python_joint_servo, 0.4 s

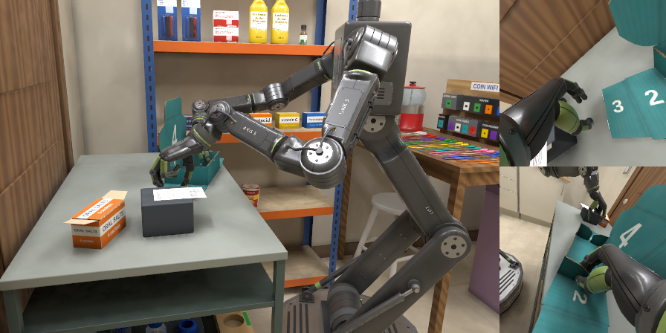R joints 55 23 -53 47 107 -80 -77, 517 -107 33, -22 27 -94, 5 96 26, 0, tips 15 39 124, 24 53 125, 6 52 126, -10 42 55, -22 42 50. L joints 21 37 -28 108 11 -76 49, 521 272 56, 14 3 -99, -96 -26 -14, 41, tips 15 -19 124, 24 -75 125, 6 -75 125, -10 -40 66, -21 -39 60. Torso joints 422. Base. Camera 215 1235 372, 10 -96 -26, -99 -11 2
right.servo_j([0.952, 0.393, -0.929, 0.820, 1.865, -1.404, -1.338])
right.gripper.move(0.000)
right.move_thumb(0.015, 0.039, 0.124)
right.move_index(0.024, 0.053, 0.125)
right.move_middle(0.006, 0.052, 0.126)
right.move_ring(-0.010, 0.042, 0.055)
right.move_little(-0.022, 0.042, 0.050)
left.servo_j([0.368, 0.643, -0.485, 1.881, 0.185, -1.320, 0.849])
left.gripper.move(0.041)
left.move_thumb(0.015, -0.019, 0.124)
left.move_index(0.024, -0.075, 0.125)
left.move_middle(0.006, -0.075, 0.125)
left.move_ring(-0.010, -0.040, 0.066)
left.move_little(-0.021, -0.039, 0.060)
torso.move(0.422)
base.move(0.000, 0.000, 0.000)

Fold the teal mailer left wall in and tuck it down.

right.servo_j([0.957, 0.352, -0.947, 0.716, 1.858, -1.433, -1.359])
right.move_thumb(0.016, 0.049, 0.120)
right.move_index(0.023, 0.047, 0.123)
right.move_middle(0.006, 0.046, 0.122)
right.move_ring(-0.010, 0.042, 0.057)
right.move_little(-0.021, 0.041, 0.052)
left.servo_j([0.361, 0.616, -0.503, 1.825, 0.153, -1.271, 0.852])
left.move_little(-0.022, -0.039, 0.059)
